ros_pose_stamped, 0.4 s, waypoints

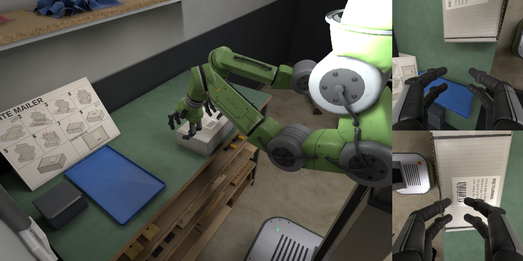R 522 -61 127, 5 0 -100, 100 1 5, 23, tips 18 -19 146, 18 20 147, -18 20 146, -18 -19 146. L 537 162 180, 40 0 -91, -91 -1 -40, 40, tips 18 28 146, 18 -28 147, -18 -28 147, -18 28 147. Base. Camera 73 688 727, 47 -62 -62, -81 -58 -4
right_pose: {position: {x: 0.5220, y: -0.0608, z: 0.1269}, orientation: {x: 0.703, y: 0.711, z: 0.018, w: 0.016}}
right_gripper: {position: 0.0226}
right_thumb: {thumb_x: 0.0181, thumb_y: -0.0188, thumb_z: 0.1463}
right_index: {index_x: 0.0184, index_y: 0.0199, index_z: 0.1466}
right_middle: {middle_x: -0.0184, middle_y: 0.0199, middle_z: 0.1465}
right_ring: {ring_x: -0.0184, ring_y: -0.0187, ring_z: 0.1464}
left_pose: {position: {x: 0.5372, y: 0.1621, z: 0.1796}, orientation: {x: -0.697, y: 0.687, z: -0.147, w: 0.146}}
left_gripper: {position: 0.0398}
left_thumb: {thumb_x: 0.0180, thumb_y: 0.0281, thumb_z: 0.1463}
left_index: {index_x: 0.0184, index_y: -0.0277, index_z: 0.1466}
left_middle: {middle_x: -0.0184, middle_y: -0.0278, middle_z: 0.1468}
left_ring: {ring_x: -0.0184, ring_y: 0.0280, ring_z: 0.1468}
base: {forward: 0.0000, left: 0.0000, turn_left: 0.000}

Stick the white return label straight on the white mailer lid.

right_pose: {position: {x: 0.5128, y: -0.1559, z: 0.1678}, orientation: {x: 0.703, y: 0.702, z: 0.084, w: 0.085}}
right_gripper: {position: 0.0397}
right_thumb: {thumb_x: 0.0181, thumb_y: -0.0275, thumb_z: 0.1463}
right_index: {index_x: 0.0184, index_y: 0.0274, index_z: 0.1467}
right_middle: {middle_x: -0.0184, middle_y: 0.0275, middle_z: 0.1466}
right_ring: {ring_x: -0.0184, ring_y: -0.0276, ring_z: 0.1464}
left_pose: {position: {x: 0.5368, y: 0.1613, z: 0.1800}, orientation: {x: -0.697, y: 0.686, z: -0.147, w: 0.148}}
left_gripper: {position: 0.0394}
base: {forward: -0.0003, left: -0.0004, turn_left: 0.000}
